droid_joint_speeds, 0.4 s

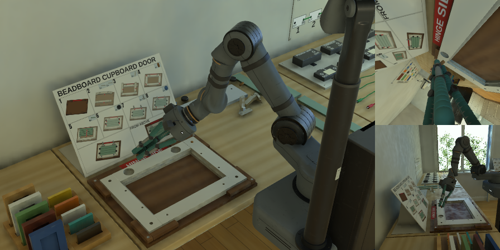R joints 14 -38 30 137 121 50 -90, 566 271 876, 39 70 -60, -31 -52 -80, 12. Torso joints 665. Base. Camera -552 945 1906, 64 -50 -58, -62 -79 0

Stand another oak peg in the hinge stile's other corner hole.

[-0.07, -0.40, 0.79, -0.21, 0.28, 1.41, -0.94, 0.93, 0.000, 0.000, 0.000, 0.000]
